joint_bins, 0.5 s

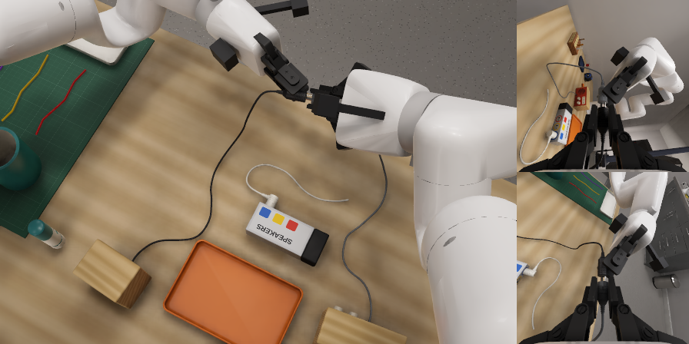R joints 3 9 3 124 73 49 -157, 577 -138 194, 24 76 -60, 86 11 49, 15. L joints 9 71 14 50 71 98 -39, 603 -74 172, -50 -87 1, -13 9 99, 15. Camera 209 -168 896, 32 12 -94, 34 -94 0

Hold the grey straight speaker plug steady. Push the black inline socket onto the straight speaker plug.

129 129 129 127 129 128 128 0 129 128 129 128 128 127 127 0
